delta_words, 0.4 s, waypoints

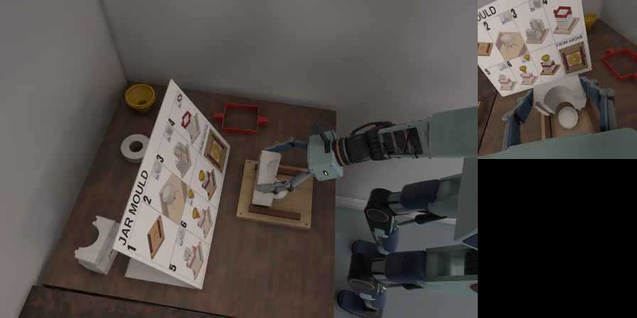R 107 763 427, -80 60 8, 15 7 99, 103. Base. Camera 893, 4 86 51, 100 -4 0

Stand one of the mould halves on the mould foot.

R right 1 down 6 away 1 tipaway 0 close 10 B500500500
